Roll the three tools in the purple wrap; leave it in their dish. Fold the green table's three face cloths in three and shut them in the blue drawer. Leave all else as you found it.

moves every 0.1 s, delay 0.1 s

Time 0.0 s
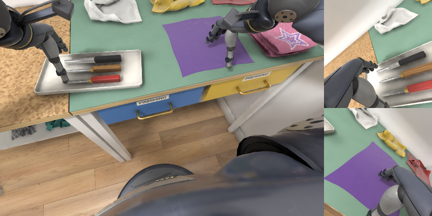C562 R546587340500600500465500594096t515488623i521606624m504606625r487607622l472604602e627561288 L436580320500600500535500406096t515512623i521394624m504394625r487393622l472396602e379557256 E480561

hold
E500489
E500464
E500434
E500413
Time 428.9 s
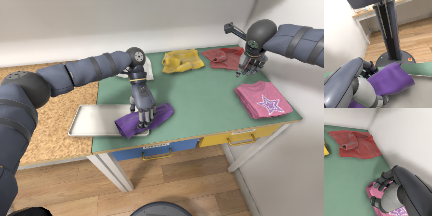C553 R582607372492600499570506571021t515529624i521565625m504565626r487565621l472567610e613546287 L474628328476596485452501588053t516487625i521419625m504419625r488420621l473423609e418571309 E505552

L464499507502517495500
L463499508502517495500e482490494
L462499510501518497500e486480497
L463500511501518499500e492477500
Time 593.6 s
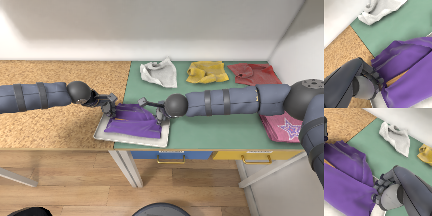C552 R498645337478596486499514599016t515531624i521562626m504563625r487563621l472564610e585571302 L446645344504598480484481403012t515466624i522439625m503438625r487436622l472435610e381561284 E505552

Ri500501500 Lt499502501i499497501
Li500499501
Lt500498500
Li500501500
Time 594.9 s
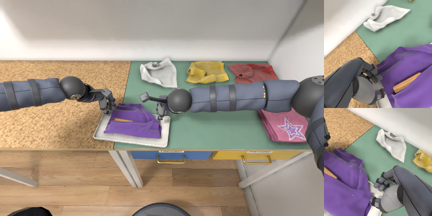C552 R499638340476597492496507600020t515529624i521565626m504564625r487565622l473567609e587568302 L444640349508599487480489403020t515471624i521436625m504436625r487436622l473433609e379560281 E505552

R495496509505497500500 L501495522506504498500
R494497509504497500500 L501496523505504498500e505497507
R496498505503498500500 L501498514503503498500
hold
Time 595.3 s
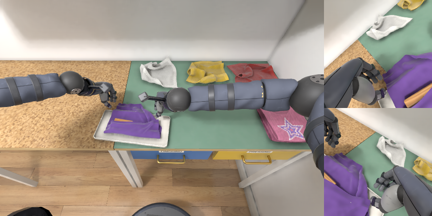C553 R497637344476597498492500600020t515529624i521565626m504564625r487565622l473567609e586568302 L445638358511599494474497403020t515471624i521436625m504436625r487436622l473433609e381560284 E505552

L500500500
hold
R498501500501501500500t500501500i500499500r500498500l500498500 L499500500
R492502501504506497500t500506499i500496499m500499500 L497500502501503500500
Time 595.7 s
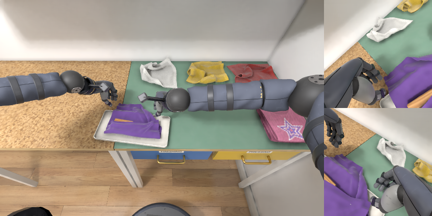C552 R496637344476597498491500600020t515529624i521565626m504564625r487565622l473567609e586568302 L445638359511599495474498404020t515471624i521436625m504436625r487436622l473433609e381560284 E505552

R486502500507511494500t500501500i500499500m501500500 L494501504501505499500
R483502499508512492500t500507498i500496499m500498499 L493501505502506498500
R484503499509512492500t500498500i500501500m500501500 L493501504502506498500
R486503499509513492500t500505499i500497499m500499500 L494501504502506498500
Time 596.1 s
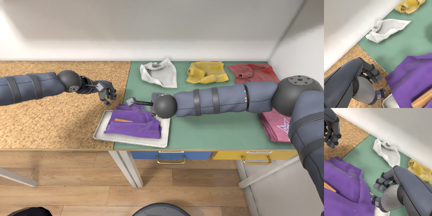C552 R491638345486598511506490599013t515534623i521561625m504563625r487563621l473565609e572571305 L443639360513599496467500406020t515471624i521436625m504436625r487436622l473433609e381560283 E505552

R488504499509513493500t501511497i500494498m500497499 L496501504502506498500
R489504499509513493500t502517494i500491497m500495498 L496501504502507498500
R490505499509513492500t501512496i500494498m500496499e463516497 L496501504502507498500
R490506498508513492500t499488504i500507503m500502502e465523493 L497502503502506498500
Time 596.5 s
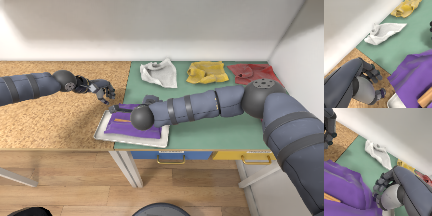C552 R486640345500596526523474594000t516545620i521556623m504560623r487563621l473565609e555576305 L441639362515599497457504410020t515471624i521436625m504436625r487436622l473433609e380561282 E505552

R492506498506513492500m500503502e467526489 L497503503503506499500e499502501
R493506498505514492500e467526486 L498502504503507499500
R494508498505514492500i500501500e467522485 L498502503503507499500
R496509498505512493500e470517486 L498502502503506499500
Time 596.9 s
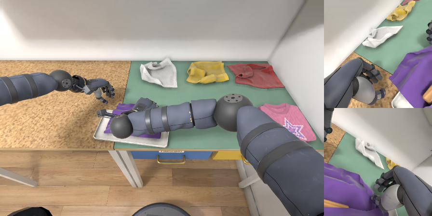C552 R483642344518593533538463585015t515533624i521562626m504562625r487563621l473565609e541586299 L440640364517599500449509414020t515471624i521436625m504436625r487436622l473433609e380562282 E505552

R497507499504510494500t500499500e476511488 L498501501503505499500
R499507499e485506493 L500501500
R501507499
R502507500
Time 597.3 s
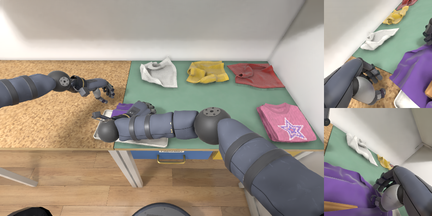C552 R483645344528590534545456578015t515531624i521562625m504562625r487563621l473565609e535589296 L439640364518598502444512418020t515471624i521436625m504436625r487436622l473433609e380564282 E505552

R501506501500500500500
R500503501 L500500500
hold
hold
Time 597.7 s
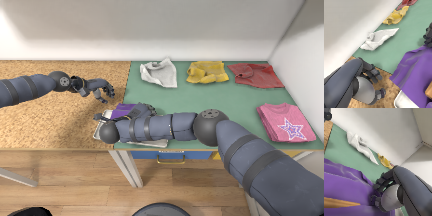C552 R483647344528590534545456578015t515531624i521562625m504562625r487563621l473565609e534590295 L439640364518598502444512418020t515471624i521436625m504436625r487436622l473433609e380564282 E505552

hold
R501500500502499500500
R501500499504498499500
R501500499505497498500
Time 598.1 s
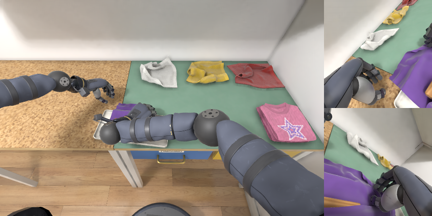C552 R483647344528588537544454577015t515532624i521562625m504562625r487563621l473565609e534590296 L439640365518598502444512418020t515471624i521436625m504436625r487436622l473433609e380564282 E505552

R502500500505497498500
R503500501504498499500
R504501502
R505501502
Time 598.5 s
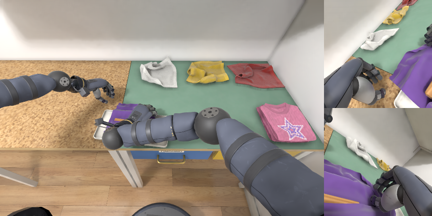C552 R484647345528586543540449576015t515532624i521562625m504562625r487563621l473565609e535589296 L439640365518598502444512418020t515471624i521436625m504436625r487436622l473433609e380564282 E505552

R506500503
R507500503
R507500503
R505500502t499499500
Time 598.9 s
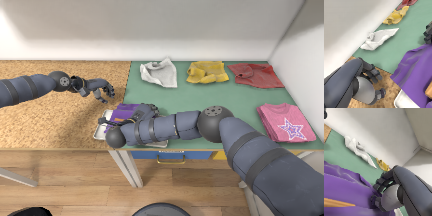C552 R487647346528586543540449576015t515532624i521562625m504562625r487563621l473565609e537588297 L439640365518598502444512418020t515471624i521436625m504436625r487436622l473433609e380564282 E505552

R504499502
R504498501
R504497501
R503496501498500501500
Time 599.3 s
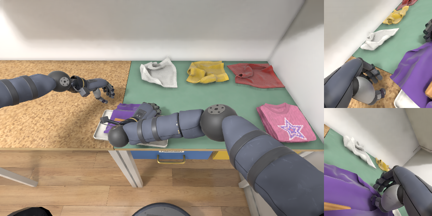C552 R489646347528586543540449576016t515531624i521562625m504562625r487563621l473565609e539588298 L439640364518598502444512418020t515471624i521436625m504436625r487436622l473433609e380564282 E505552

R502495502496500502500
R502494502495500502500
R502493502495500502500e508499502
hold
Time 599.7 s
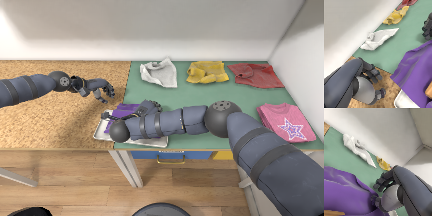C552 R489644347526589537542455579016t515531624i521562625m504562625r487563621l473565609e542586300 L439640364518598502444512418020t515471624i521436625m504436625r487436622l473433609e380564282 E505552

R500499500499500501500
hold
hold
hold
R502495499497496503500e514499503
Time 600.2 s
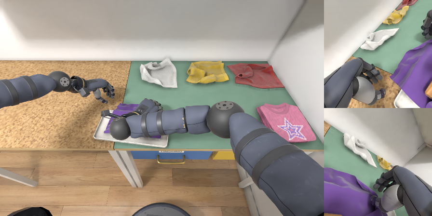C552 R489644347525590536542456579016t515531624i521562625m504562625r487563621l473565609e543587300 L439640365518598502444512418020t515471624i521436625m504436625r487436622l473433609e380564282 E505552

R504491497494492506500e527496506
R506490497493490507500e531493507
R505492497493490507500
R506494497493489507500e530487506
